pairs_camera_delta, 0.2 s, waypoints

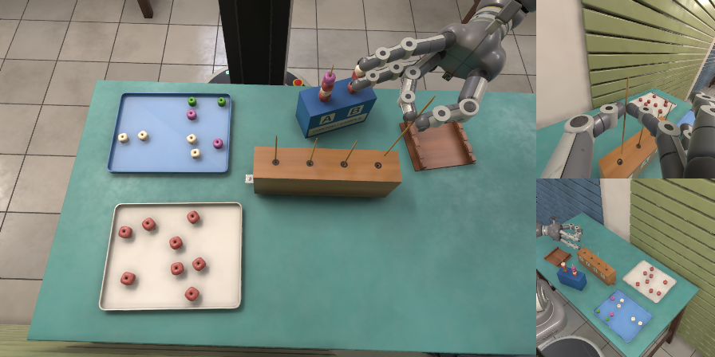R 235 -101 506, -64 76 -14, -77 -61 20, 0, tips 0 -12 176, 30 109 169, 0 10 178, -30 108 169. Base. Camera 1512, 1 -37 -93

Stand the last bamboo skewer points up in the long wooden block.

position x=+0 y=+13 z=+33 rotation rx=+0.1 ry=+0.1 rz=+0.1 thumb thumb_x=+0 thumb_y=+3 thumb_z=-1 index index_x=+0 index_y=+0 index_z=+0 middle middle_x=+0 middle_y=-6 middle_z=-2 ring ring_x=+0 ring_y=+0 ring_z=+0 | base forward=+1 left=+0 turn_left=+0.0
